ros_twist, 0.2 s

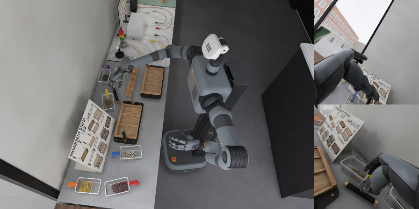R 633 -295 145, 4 29 -96, 94 32 14, 37, tips 17 20 123, 26 74 125, 6 74 125, -13 40 67. L 260 262 360, 72 -68 -12, -65 -62 -44, 96, tips 17 13 122, 29 -106 123, 6 -107 125, -18 -107 121. Base. Camera 488 742 1462, -10 -54 -84, -99 12 5

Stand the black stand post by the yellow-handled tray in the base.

right_twist: {linear: {x: 0.044, y: -0.139, z: -0.147}, angular: {x: 0.13, y: -0.02, z: -0.36}}
right_gripper: {position: 0.038}
right_thumb: {thumb_x: 0.000, thumb_y: 0.000, thumb_z: 0.000}
right_index: {index_x: 0.000, index_y: 0.000, index_z: 0.000}
right_middle: {middle_x: 0.000, middle_y: 0.000, middle_z: 0.000}
right_ring: {ring_x: 0.000, ring_y: 0.000, ring_z: 0.000}
left_twist: {linear: {x: 0.000, y: 0.000, z: 0.000}, angular: {x: 0.00, y: 0.00, z: 0.00}}
left_gripper: {position: 0.096}
left_thumb: {thumb_x: 0.000, thumb_y: 0.000, thumb_z: 0.000}
left_index: {index_x: 0.000, index_y: 0.000, index_z: 0.000}
left_middle: {middle_x: 0.000, middle_y: 0.000, middle_z: 0.000}
left_ring: {ring_x: 0.000, ring_y: 0.000, ring_z: 0.000}
cmd_vel: {linear: {x: 0.000, y: 0.000}, angular: {z: 0.00}}
